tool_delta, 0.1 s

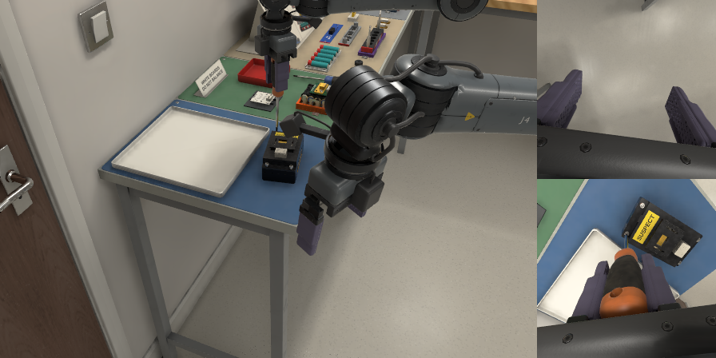R 12 554 1010, 0 100 0, 47 0 -88, 34. L 85 492 490, -8 99 13, 74 -2 67, 94. Base. Camera 742, -1 64 77, 100 1 0

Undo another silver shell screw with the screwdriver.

R499500500500500554466 L500500500 B500500500
